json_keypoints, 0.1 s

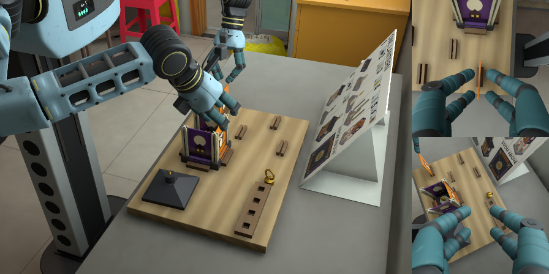R 486 -149 283, 23 50 -83, 91 -42 0, 25, tips 19 -20 131, 19 21 131, -19 23 131, -19 -23 131. L 374 199 152, -1 -40 -92, -100 -5 4, 15, tips 19 16 131, 19 -16 131, -19 -16 131, -19 16 131. Base. Camera 736 -826 798, -30 72 -62, 93 36 -3
{"right": {"points": [458.1, -208.8, 383.3, 465.5, -139.3, 283.2, 506.2, -158.3, 283.1], "thumb": [18.6, -20.3, 131.2], "index": [18.6, 20.9, 131.2], "middle": [-18.6, 22.6, 131.2], "ring": [-18.6, -22.5, 131.3]}, "left": {"points": [375.6, 246.4, 262.5, 356.3, 198.1, 153.0, 391.4, 199.8, 151.7], "thumb": [18.6, 15.7, 130.7], "index": [18.6, -15.7, 130.7], "middle": [-18.6, -15.6, 131.1], "ring": [-18.6, 15.7, 130.6]}, "base": [0.0, 0.0, 0.000]}

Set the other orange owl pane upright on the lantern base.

{"right": {"points": [458.1, -209.1, 383.2, 465.4, -139.6, 283.2, 506.1, -158.5, 283.0], "thumb": [18.6, -20.4, 131.2], "index": [18.6, 20.5, 131.5], "middle": [-18.6, 23.1, 131.0], "ring": [-18.6, -22.5, 131.4]}, "left": {"points": [377.2, 249.4, 258.3, 355.2, 202.1, 148.7, 391.0, 202.0, 147.5], "thumb": [18.6, 15.8, 130.8], "index": [18.6, -16.0, 130.4], "middle": [-18.6, -15.2, 130.4], "ring": [-18.6, 16.2, 130.8]}, "base": [0.1, -0.1, 0.000]}
